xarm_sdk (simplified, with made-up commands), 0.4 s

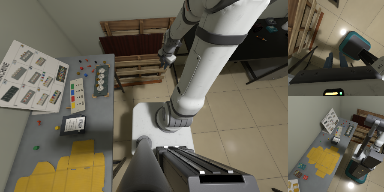R 427 2 129, 0 0 -100, -78 -62 0, 20. Base. Camera -19 149 696, 36 -1 -93, -1 -100 0
arm.set_servo_cartesian([426.9, 1.7, 128.6, 179.9, 0.3, -51.3])
arm.set_gripper_position(156)
base.move(0.0, 0.0, 0.0)

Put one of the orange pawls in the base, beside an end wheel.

arm.set_servo_cartesian([425.7, 2.7, 128.8, 180.0, 0.2, -51.3])
base.move(37.2, -1.4, 1.3)
